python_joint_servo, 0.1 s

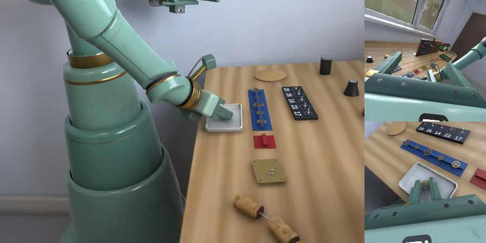R joints 3 26 -62 60 66 17 136, 304 -152 20, 65 42 -64, 55 -83 1, 21. L joints -22 2 -10 94 120 -67 93, 276 7 264, 41 -91 1, -90 -40 15, 110. Torso joints 512. Camera 178 -866 401, 3 88 -48, 99 -9 -10
right.servo_j([0.056, 0.449, -1.083, 1.049, 1.156, 0.302, 2.375])
right.gripper.move(0.021)
left.servo_j([-0.377, 0.036, -0.179, 1.633, 2.099, -1.175, 1.623])
left.gripper.move(0.110)
torso.move(0.512)

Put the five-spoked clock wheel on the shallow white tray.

right.servo_j([0.056, 0.449, -1.083, 1.049, 1.157, 0.302, 2.375])
right.gripper.move(0.044)
